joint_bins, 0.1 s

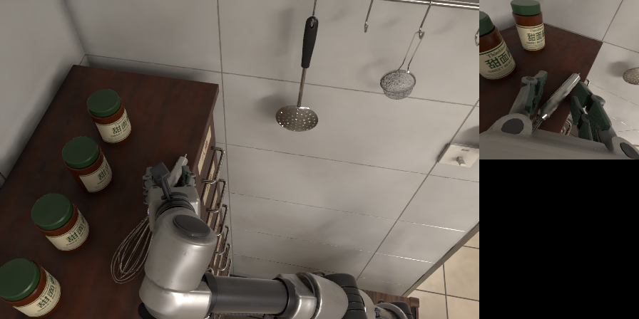R joints -20 26 29 -57 103 -111, 821 -134 1562, 38 -73 -57, -92 -34 -17, 53. Camera 604 247 2248, 11 -55 -83, -98 -19 -1

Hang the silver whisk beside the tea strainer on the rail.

128 129 126 128 129 127 30
